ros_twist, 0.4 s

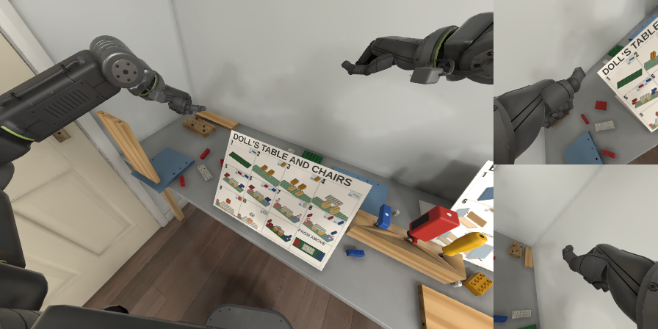R 562 -180 1218, 45 25 -86, 75 43 51, 0, tips 52 63 76, 18 35 53, 4 34 54, -8 32 50, -18 32 45. L 544 237 1087, 0 1 -100, -90 44 0, 0, tips 62 -73 58, 17 -36 53, 4 -34 54, -8 -32 48, -16 -29 50. Base. Camera 133 10 1376, 68 8 -73, 12 -99 0

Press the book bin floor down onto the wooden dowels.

right_twist: {linear: {x: 0.000, y: 0.001, z: 0.091}, angular: {x: 0.00, y: 0.00, z: 0.00}}
right_gripper: {position: 0.000}
right_thumb: {thumb_x: 0.008, thumb_y: 0.003, thumb_z: -0.010}
right_index: {index_x: 0.000, index_y: 0.000, index_z: 0.000}
right_middle: {middle_x: 0.000, middle_y: 0.000, middle_z: 0.000}
right_ring: {ring_x: 0.000, ring_y: 0.000, ring_z: 0.000}
right_little: {little_x: 0.000, little_y: 0.000, little_z: 0.000}
left_twist: {linear: {x: 0.001, y: 0.000, z: 0.090}, angular: {x: 0.00, y: 0.00, z: 0.00}}
left_gripper: {position: 0.000}
left_thumb: {thumb_x: 0.000, thumb_y: 0.000, thumb_z: 0.000}
left_index: {index_x: 0.000, index_y: 0.000, index_z: 0.000}
left_middle: {middle_x: 0.000, middle_y: 0.000, middle_z: 0.000}
left_ring: {ring_x: 0.000, ring_y: 0.000, ring_z: 0.000}
left_little: {little_x: -0.002, little_y: -0.002, little_z: -0.003}
cmd_vel: {linear: {x: 0.000, y: 0.000}, angular: {z: 0.000}}
